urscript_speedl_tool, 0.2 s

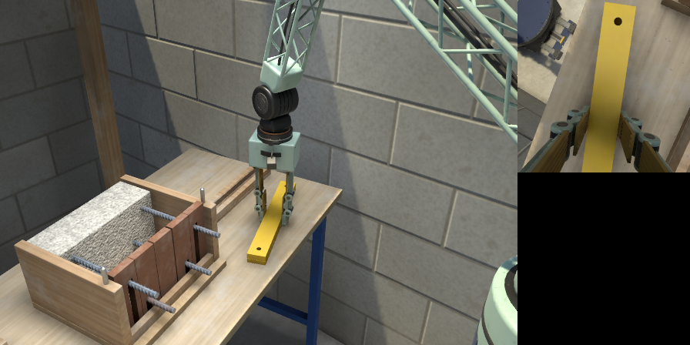R 37 786 1119, 0 100 0, -96 0 27, 47. Camera 814, 0 50 86, 100 1 0

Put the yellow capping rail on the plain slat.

speedl(in_tool([0.001, 0.000, -0.050, 0.00, 0.00, 0.00]), a=5)
rq_move(200)
